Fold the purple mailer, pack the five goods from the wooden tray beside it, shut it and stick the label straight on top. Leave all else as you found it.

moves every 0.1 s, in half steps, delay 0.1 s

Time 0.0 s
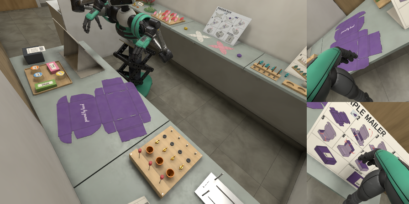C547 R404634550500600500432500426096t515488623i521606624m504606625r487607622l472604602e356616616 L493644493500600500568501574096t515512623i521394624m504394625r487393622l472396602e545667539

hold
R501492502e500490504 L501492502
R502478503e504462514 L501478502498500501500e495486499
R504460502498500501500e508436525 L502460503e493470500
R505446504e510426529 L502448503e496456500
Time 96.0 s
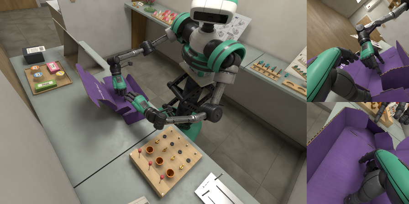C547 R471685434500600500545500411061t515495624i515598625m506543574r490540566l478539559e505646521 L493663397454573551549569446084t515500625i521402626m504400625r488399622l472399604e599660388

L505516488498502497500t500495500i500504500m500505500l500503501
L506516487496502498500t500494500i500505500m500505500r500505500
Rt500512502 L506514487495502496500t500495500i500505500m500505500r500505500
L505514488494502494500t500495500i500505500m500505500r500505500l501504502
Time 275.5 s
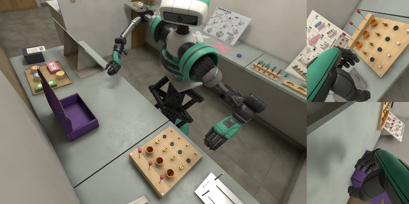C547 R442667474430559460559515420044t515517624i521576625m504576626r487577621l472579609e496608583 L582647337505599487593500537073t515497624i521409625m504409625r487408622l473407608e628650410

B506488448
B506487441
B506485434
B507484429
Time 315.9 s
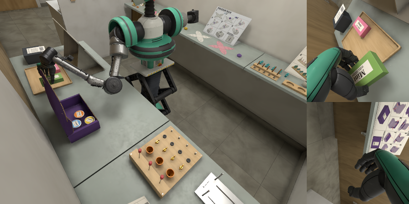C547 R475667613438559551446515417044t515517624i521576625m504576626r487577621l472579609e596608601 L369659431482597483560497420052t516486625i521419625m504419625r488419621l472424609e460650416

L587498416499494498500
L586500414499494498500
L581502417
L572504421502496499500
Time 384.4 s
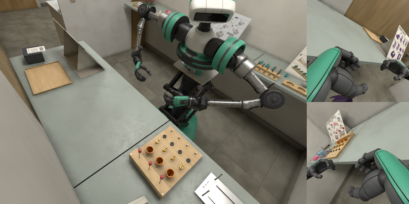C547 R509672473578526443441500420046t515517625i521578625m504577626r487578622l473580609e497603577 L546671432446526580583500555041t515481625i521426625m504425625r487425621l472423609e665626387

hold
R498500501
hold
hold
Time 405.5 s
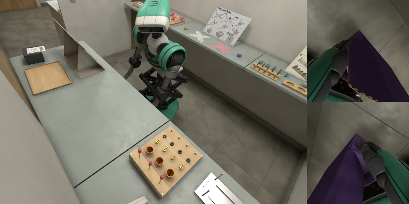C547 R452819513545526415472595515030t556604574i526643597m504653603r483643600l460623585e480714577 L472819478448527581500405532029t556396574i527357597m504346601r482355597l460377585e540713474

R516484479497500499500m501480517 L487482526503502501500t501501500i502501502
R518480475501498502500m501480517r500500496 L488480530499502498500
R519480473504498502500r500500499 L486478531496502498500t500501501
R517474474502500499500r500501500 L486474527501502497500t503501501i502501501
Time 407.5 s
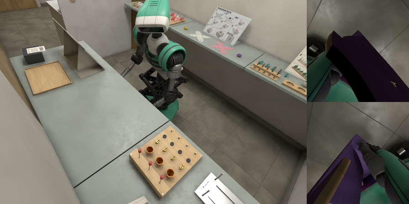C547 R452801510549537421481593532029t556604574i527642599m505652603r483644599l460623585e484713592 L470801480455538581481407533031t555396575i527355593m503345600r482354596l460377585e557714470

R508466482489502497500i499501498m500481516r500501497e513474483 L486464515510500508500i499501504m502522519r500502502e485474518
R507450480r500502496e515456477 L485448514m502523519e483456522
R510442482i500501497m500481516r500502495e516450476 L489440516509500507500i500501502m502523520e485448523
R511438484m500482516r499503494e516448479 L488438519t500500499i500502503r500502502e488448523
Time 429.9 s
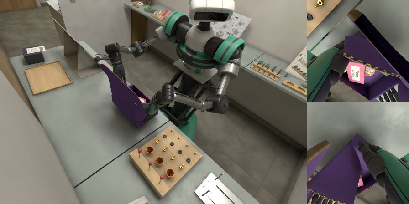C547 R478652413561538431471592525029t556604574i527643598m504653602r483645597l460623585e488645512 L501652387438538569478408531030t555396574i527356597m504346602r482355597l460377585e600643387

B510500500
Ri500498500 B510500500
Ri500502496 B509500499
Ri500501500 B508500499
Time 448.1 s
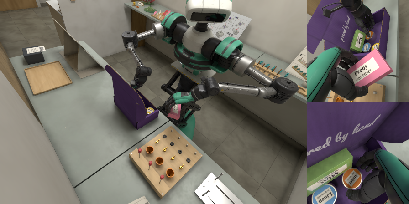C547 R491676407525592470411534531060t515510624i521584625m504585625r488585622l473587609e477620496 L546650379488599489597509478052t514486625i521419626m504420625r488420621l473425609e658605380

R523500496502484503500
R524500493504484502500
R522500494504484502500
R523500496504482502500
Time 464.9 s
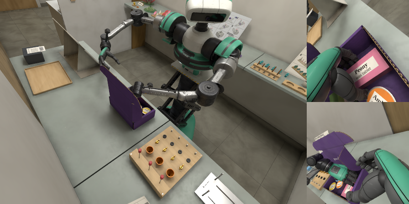C547 R456641451574534442439500421066t515506625i521587626m504587625r488587622l472590609e483610565 L481681411496600494566498424068t515494624i521413626m504410625r488413622l473414610e577620382

Lt500499500i500501500
hold
hold
Lt499499500m500499500
hold
Lm499500500
Lt501500500
Lt501500500
Lm500500501
hold
Lm500501500
hold
L500500500
Lm500501500
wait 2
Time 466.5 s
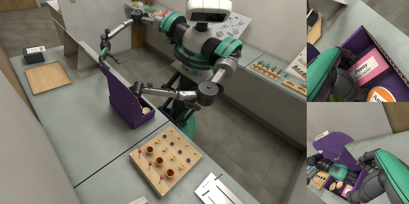C547 R456641451574534442439500421066t515506625i521587626m504587625r488587622l472590609e483610565 L480681411496600494565498424065t515492624i521413626m504411625r488413622l473411609e577620382

L502476499503500501500m500501500
L503450498505500504500m500502500
L508428498503500510500m500502500
L512418500500500512500e530466476
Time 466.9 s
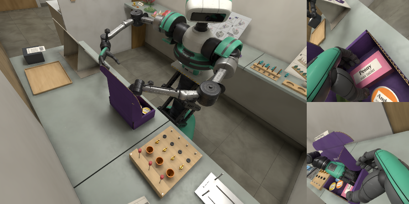C547 R456641451574534442439500421066t515506625i521587626m504587625r488587622l472590609e483610565 L481675411494600496566501424064t515492624i521414626m504412625r488413622l473411609e579619381

L514412501498500513500e530460476
L514416504498500513500e530464480
L508446502
L503480501499500503500
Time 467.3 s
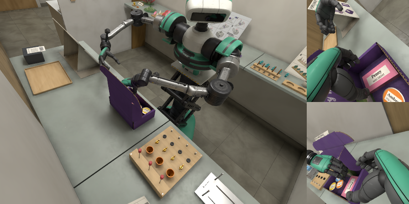C547 R456641451574534442439500421066t515506625i521587626m504587625r488587622l472590609e483610565 L483657412484599494565506425064t515492624i521414626m504413625r488413622l473411609e585612376

L500500500
hold
R499500494499502498500 L508496498501500502500t500497500i500502500m500503500r500503500l500501500
R490504464494504494500 L543474493509498511500t500492500i500507500m500508500r500508500l500507500
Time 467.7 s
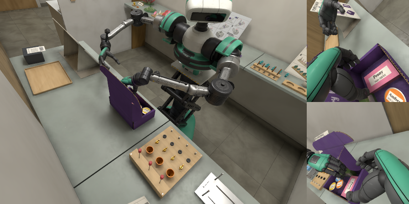C547 R456641451574534442439500421066t515506625i521587626m504587625r488587622l472590609e483610565 L483657411484599494565506424064t515492624i521414626m504413625r488413622l473411609e586611376

R481510432488508488500 L580454483516494523500t500488500i500511500m500512500r500512500l500510500
R478512411486510485500e475566438 L599448467516490535500t500495500i500507500m500507500r500507500l499506500
R481512409488510484500e482570434 L600454457513486541500t500491499i500504499m500502499r500505500l499505500
R496510421491508489500e490562443 L588468448507482547500t500501500i500503500m500502500l500501500
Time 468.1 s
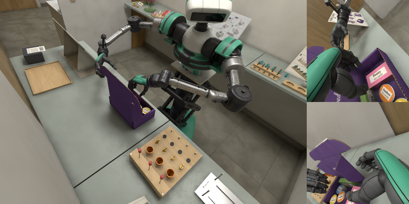C547 R452643437573523436435499424066t515506625i521587626m504587625r488588622l472590609e479618557 L498648407465594501566525429044t515483624i521423626m504424625r488423622l472420610e606613369

R511504436493506492500e499550459 L573480443502480550500t500498500i500503500r500502500l500503500
R525502448e502538471 L568490442498478552500t501485497i499510499m500506499
R530498457e501522481 L561490441497478550500t500499500i500501500m500502500l500501500
R521498473500502500500 L544494453497482539500l500501500
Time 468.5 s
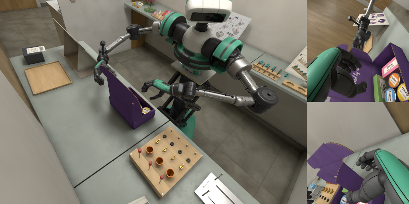C547 R455644424573517433432500426066t515506625i521587626m504587625r488588622l472589609e478629547 L513643395434575494562549439029t516473623i521430625m504428625r488426622l472423610e638615372

R510498489 L527498468498488524500
L519498477498492517500
L517500478499492514500
L518498480500492516500
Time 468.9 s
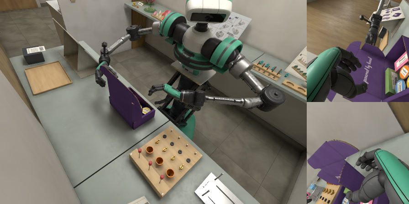C547 R457644421572517433432500427066t515506625i521587626m504587625r488588622l472589609e478630546 L519642388422561486557559443038t515480624i521427625m504427625r488426622l472424610e653618378

L520498479498492517500e528526523
L521498473505490516500e529536529
L523496463512488516500e526550536
L525496455518486515500e525558543
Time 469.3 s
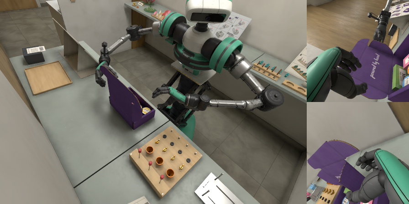C547 R457644421572517433432500427066t515506625i521587626m504587625r488588622l472589609e478630546 L523641383417553483554566448038t515480624i521427625m504427625r488426622l472424610e657623382

L520498456525488506500e515540529
L506498464538494494500e499498498
L492498470548500483500e484466472
L485496471551502477500e478456467
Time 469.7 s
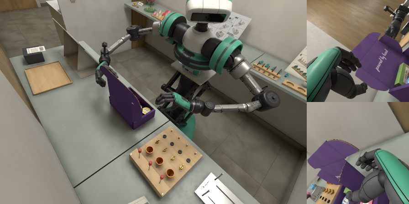C547 R457644421572517433432500427066t515506625i521587626m504587625r488588622l472589609e478630546 L525640375417556490556577468038t515480624i521427625m504427625r488426622l472424610e660630387

L488498472551502477500e476464470
L491498473551502477500e474476476
L491498473553502476500e472490480
L488498472553502476500
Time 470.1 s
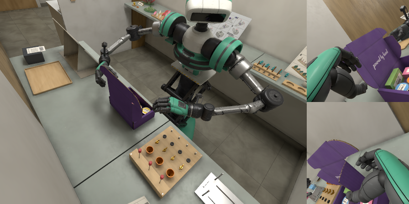C547 R457644421572517433432500427066t515506625i521587626m504587625r488588622l472589609e478630546 L523640370428568515568573495038t515480624i521427625m504427625r488426622l472424610e655623381

L487502473553502476500
L487502473551502477500
L488502472551502477500
L488502472551502477500
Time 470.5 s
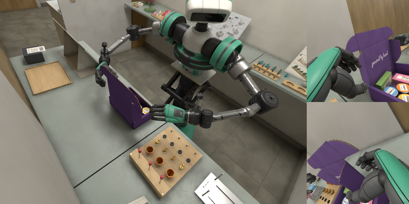C547 R457644421572517433432500427066t515506625i521587626m504587625r488588622l472589609e478630546 L521641365440568542579558519038t515480624i521427625m504427625r488426622l472424610e648623377

L488502472551502477500
L487502473551502477500
L488504475551502477500
L488504475551502477500
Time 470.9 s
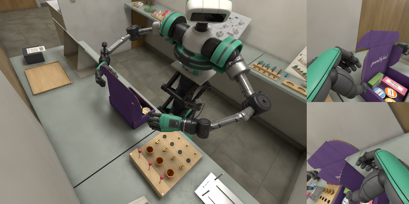C547 R457644421572517433432500427066t515506625i521587626m504587625r488588622l472589609e478630546 L519641361451556567587534535038t515480624i521427625m504427625r488426622l472424610e639626374

L482506473551502477500e445502489
L470506473550504478500
L452506477542508485500
L429508482529512494500
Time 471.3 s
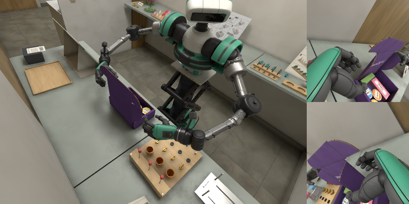C547 R457644421572517433432500427066t515506625i521587626m504587625r488588622l472589609e478630546 L515642356461534586592505540038t515480624i521427625m504427625r488426622l472424610e626627372

L415508490519514501500
L415508501513514502500
L429506517506510503500
L448502533
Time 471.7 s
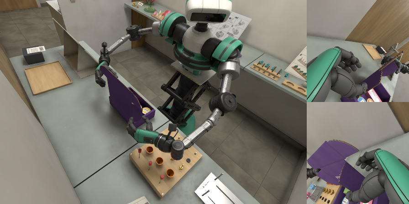C547 R457644421572517433432500427066t515506625i521587626m504587625r488588622l472589609e478630546 L498643355470521593595500530038t515480624i521427625m504427625r488426622l472424610e598628375

L469500534500500500500
L488500519
hold
hold
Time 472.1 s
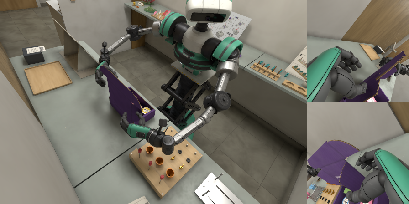C547 R457644421572517433432500427066t515506625i521587626m504587625r488588622l472589609e478630546 L492643360471520594596500529038t515480624i521427625m504427625r488426622l472424610e592628377

hold
R512500488498500501500 L505500504
R525500476e505520488 L510498508498500501500
R533500469498500501500e507526484 L512498509
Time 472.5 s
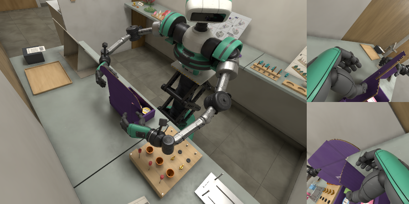C547 R458644420572517433432499427066t515506625i521587626m504587625r488588622l472589609e478631545 L493643361471521593596500529038t515480624i521427625m504427625r488426622l472424610e592629377

R532500472499500503500e506524487 L511500510499500503500
R520500483 L509500511
L507500512
R500498500 L508496514
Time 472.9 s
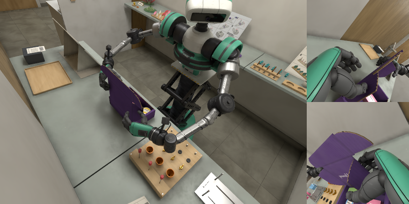C547 R464644415572518433432498427066t515506625i521587626m504587625r488588622l472589609e479635543 L495643363471521593596502530038t515480624i521427625m504427625r488426622l472424610e598631376

L508498514
R500498500 L505500513
L504500514
L502500515
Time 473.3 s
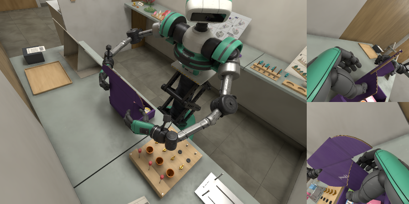C547 R463644415572518433432498427066t515506625i521587626m504587625r488588622l472589609e479635543 L496643365471521593596502530038t515480624i521427625m504427625r488426622l472424610e601632375

L502500515
L500500516
L499498514
L499498514
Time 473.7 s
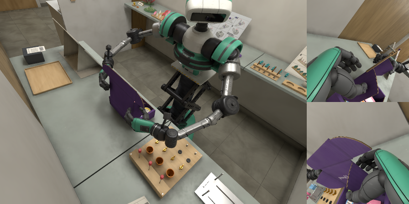C547 R463644415572518433432498427066t515506625i521587626m504587625r488588622l472589609e479635543 L496643369471521593596502529038t515480624i521427625m504427625r488426622l472424610e604633375

L498498513
L499500510
L499500505t501499501
hold
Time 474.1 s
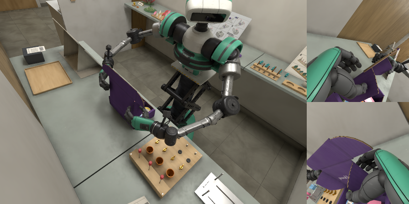C547 R463644415572518433432498427066t515506625i521587626m504587625r488588622l472589609e479635543 L496643370471521593596502529038t515480624i521427625m504427625r488426622l472424610e605633375

hold
hold
L500500507496498505500
L498500513492498510500t501499499
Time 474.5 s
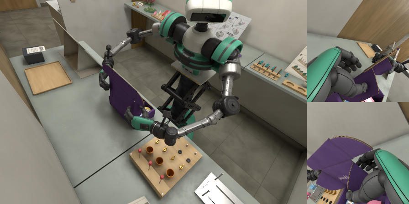C547 R463644415572518433432498427066t515506625i521587626m504587625r488588622l472589609e479635543 L496643371470522593595503530038t515480625i521427625m504427625r488426622l472424610e605634375

L498500517490498511500
Rt501501500 L496498516490498511500t499500499
L495500515
L494500513
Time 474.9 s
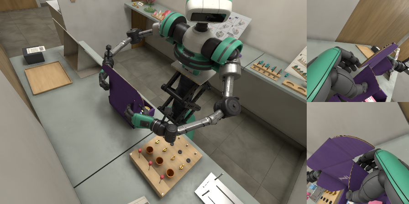C547 R463644415572518433432498427066t515506625i521587626m504587625r488588622l472589609e479635543 L495643373468525591595511530037t516479624i521427625m504427625r488426622l472424610e607635376

L495500515
L495500515
hold
hold
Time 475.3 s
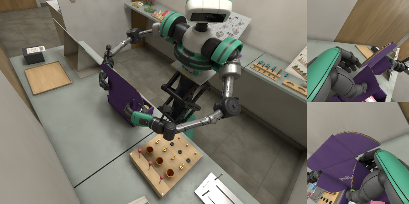C547 R463644415572518433432498427066t515506625i521587626m504587625r488588622l472589609e479635543 L494643376468525591595511530038t515480624i521427625m504427625r488426622l472424610e607636376

hold
R491498512497498502500t500504500i500495500m500494500r500495500l501496500
R480498526494498506500t500510500i500489500m500489500r500489500l501490500e513520506
R474500531492496507500t500511500i500489500m500488500r500489500l500491500 Lt500500501
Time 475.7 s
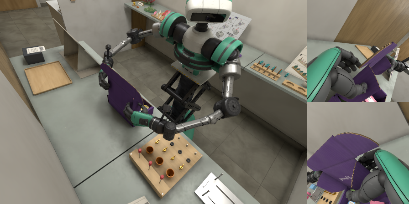C547 R462644417572518433433496426061t515508625i521584626m504584625r488585622l473586610e480635543 L494643376468525591595511530038t515480624i521427625m504427625r488426622l472424610e607636376

R476500530492496507500t500498500i500488500m500488500r500488500l499494499
R476498530492496507500t500499500i500499500m501500500r500494500l499495499
R477498528495496508500t500515498i500494499m500499499r500498499e509516499 L498500501
R475498512496492505500t501534493i500489497m500498498r500500499
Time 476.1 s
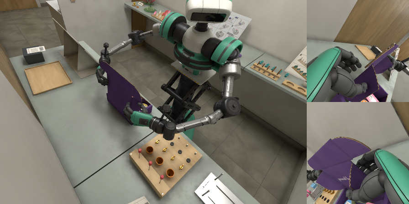C547 R457644423573518434435489425051t516510625i521575626m504575626r488573622l472576609e482639544 L494643376468525591595511530038t515479625i521427625m504427625r488426622l472424610e607636376

R479498496499488503500t502540488i500482495m500491497r500496499
R479496484501486502500t502527492i499480495m500490497r500495499 Lt500501499
R481496483501486502500t501514496i499477493m500487498l500496500
R481496483501486502500i499481495m500490499r500496499l500490500
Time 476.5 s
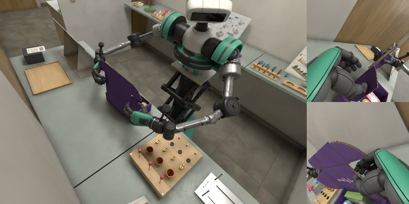C547 R453643422578519440442487420005t517545617i520562623m504567622r488569621l472574609e481641538 L494643376468525591595511530037t515479624i521427625m504427625r488426622l472424610e607636376

R485496486503486501500t500509497i500482494m500492499r500497500l500489500
R493498488503486501500t500513495i500483494m500494499l501490500
R501498490501486502500t500513495i500484494m500495500r500498500l501493500
R507498491501484502500t499509498i500489497m500497501
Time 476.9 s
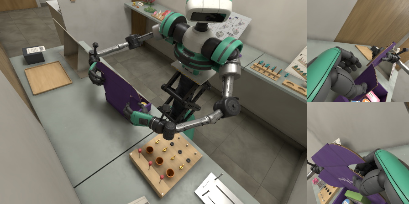C547 R451643420583520449450488414000t517542620i520557623m504556622r488566621l472562609e479639528 L494643376468525591595511530038t515480624i521427625m504427625r488426622l472424610e607636376

R509500492501486502500t499504500i501491498m500498501l500497500
R509500492501492502500t498499501i501494498m500500501r500501501
R510500494t498495501i500497499m500501500
R513500495500498500500t498497501m500499500l500499500
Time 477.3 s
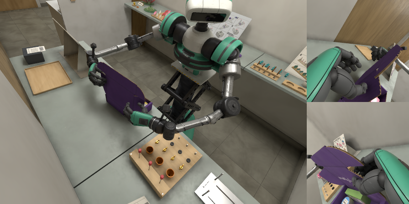C547 R452643418587522455457488411001t516539622i521556624m504556623r488566621l473558609e478638523 L494643376468525591595511530038t515480624i521427625m504427625r488426622l472424610e607636376

R511500496t499497501i500498500m500501501l500497500
R507498496i500499501
Rt501498501
Rt501498501i500501500m500501501
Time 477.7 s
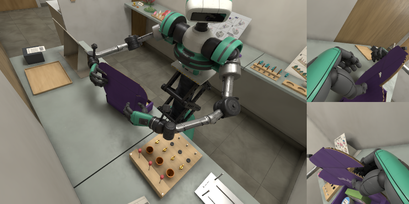C547 R454643417587522456457488410005t514536623i521555625m504557624r488566621l472555609e478638523 L494643376468525591595511530038t515480624i521427625m504427625r488426622l472424610e607636376

Rt501498501l500499500
hold
hold
Ri500500501
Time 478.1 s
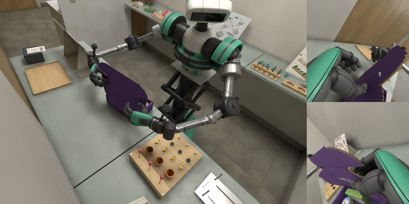C547 R454643417587522456458488410009t515533624i521557624m504557625r488566621l472554609e478638522 L494643376468525591595511530038t515480624i521427625m504427625r488426622l472424610e607636376

R500500504499508498500 L507498491
R498500513496522498500i500499500 L514498476
R495502519494532497500t500499500i500500499m500501500r500501500l500501500 L520496463500498500500
R494502522494534497500t500498500i500501499m500502500r500502500l500502500e516512574 L522496459502498499500
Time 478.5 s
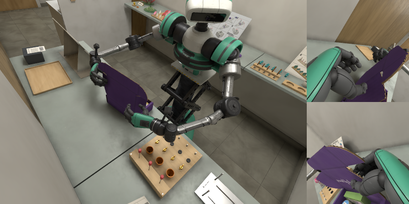C547 R453643418582520447449487415010t515533624i521558625m504557625r488566621l472554609e479640527 L495643372468525591595511531038t515480624i521427625m504427625r488426622l472424610e607636376

R494502525495534496500t500497500i500502499m500503500r500503500l500503500 L522496459
R495502531498532497500t500497500i500503500m500504500r500504500l500504500 L522496459
R494502536499532498500t500491500i500510500m500511500r500508500l500508500e527508565 L516496468500498500500
R493502539499530498500t500488500i500514501m500514500r500511500l500518500e529508562
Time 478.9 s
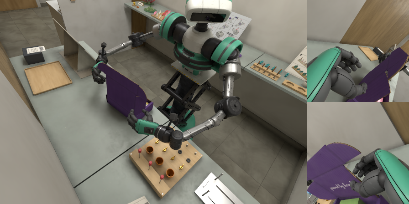C547 R451644423567517428429486431017t515530624i521561625m504561625r488570621l472558609e483642543 L500643364467525591594510532038t515480624i521427625m504427625r488426622l472424610e607634375

R493502539499530498500t500491500r500507500l500516500 L502500496
R495502538499530498500r500502500l500512500
R503512545502526496500i500502500r500498500
R517530560510516497500r500497500e533482564
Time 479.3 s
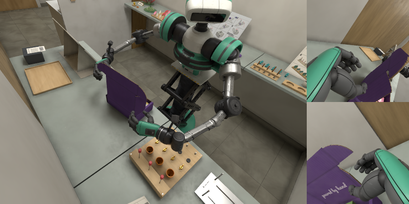C547 R449645433548516414414488450040t515519624i521574625m504574625r488578621l472576610e490640559 L501643363466525591594510532038t515480624i521427625m504427625r488426622l472424610e608634375

R527546570516506495500r500497500
R534556573519500493500
R536564558519490496500e532490539
R535574533515480498500
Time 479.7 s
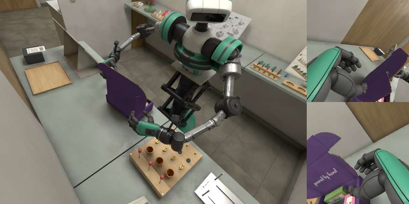C547 R454655446546524414412496452040t515519624i521574625m504574625r488575621l472577610e495635569 L501643363466525591594510532038t515480624i521427625m504427625r488426622l472424610e608634375

R532582507512472500500
R530584484508468502500
R526564473504472502500
R524532474 L500498500
